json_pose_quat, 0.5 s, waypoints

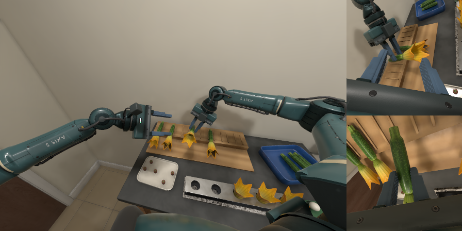R 491 -262 132, 7 40 -91, -66 -67 -35, 22. L 426 -109 253, -1 -93 -37, -73 26 -63, 56. Base. Head -18 37. Camera 112 -27 540, 76 -25 -60, -31 -95 0
{"right": {"position": [0.491, -0.262, 0.132], "rotation": [0.205, -0.913, 0.351, 0.038], "gripper": 0.022}, "left": {"position": [0.426, -0.109, 0.253], "rotation": [0.227, 0.326, -0.761, 0.513], "gripper": 0.056}, "base": [0.000, 0.000, 0.000], "head": [-0.318, 0.645]}

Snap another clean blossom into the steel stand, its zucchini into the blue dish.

{"right": {"position": [0.437, -0.286, 0.164], "rotation": [0.411, -0.788, 0.429, 0.160], "gripper": 0.017}, "left": {"position": [0.389, -0.180, 0.253], "rotation": [0.229, 0.331, -0.761, 0.510]}}
